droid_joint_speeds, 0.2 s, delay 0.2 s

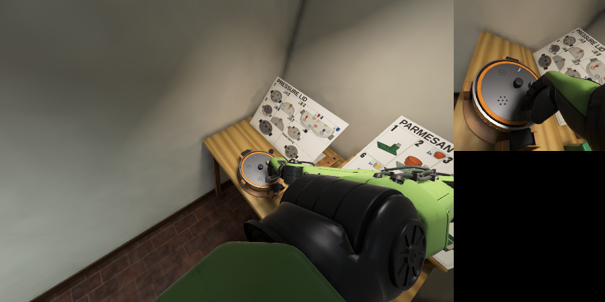R joints -45 58 114 -49 86, 282 -432 82, 0 0 -100, 81 -59 0, 19, tips 14 28 125, 24 62 125, 6 62 125, -10 40 60. Torso joints 879. Base. Head -37 54. Camera 108 -44 784, 46 -35 -81, -61 -80 0

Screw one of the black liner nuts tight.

[0.73, -0.58, -0.14, -1.46, 0.69, 0.96, 0.000, 0.000, 0.000, 0.000, 0.000, 0.000, 0.000, 0.000, 0.000, 0.000, 0.000, 0.000, 0.000, 0.000, 0.000, 0.00, 0.00, 0.00]
